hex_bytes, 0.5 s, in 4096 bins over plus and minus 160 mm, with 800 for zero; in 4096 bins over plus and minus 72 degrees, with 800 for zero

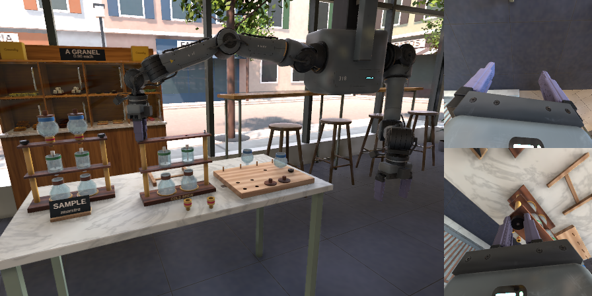R -308 197 960, -1 100 0, 10 0 100, 27. L 601 409 864, 0 100 0, 98 0 21, 94. Base. Camera 1181, 0 25 97, 100 2 0

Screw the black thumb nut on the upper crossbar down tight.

8047F68027F9808E61D3E800800800800800800000800800800
